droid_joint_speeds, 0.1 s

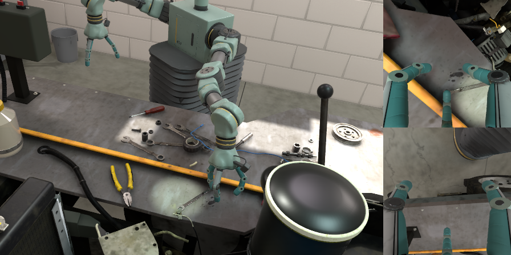R joints 113 25 -97 90 -107 114 117, 507 -106 120, 0 0 -100, 0 100 0, 142, tips 0 -82 147, 71 41 147, -71 41 147. L joints 87 30 69 34 82 96 -68, 547 719 14, 18 28 -94, 89 35 28, 72, tips 0 43 146, 37 -21 145, -40 -23 146. Torso joints 179. Camera 1146 1161 796, -56 -57 -60, -75 65 9

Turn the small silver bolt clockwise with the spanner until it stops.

[0.00, 0.00, 0.00, 0.00, 0.00, 0.00, 0.00, 0.00, 0.000, 0.000, 0.000, 0.000, 0.000, 0.000, 0.000, 0.000, 0.000, 0.00, 0.00, 0.00, 0.00, 0.00, 0.00, 0.00, 0.49, 0.000, 0.000, 0.000, 0.000, 0.000, 0.000, 0.016, 0.018, 0.000, 0.000]
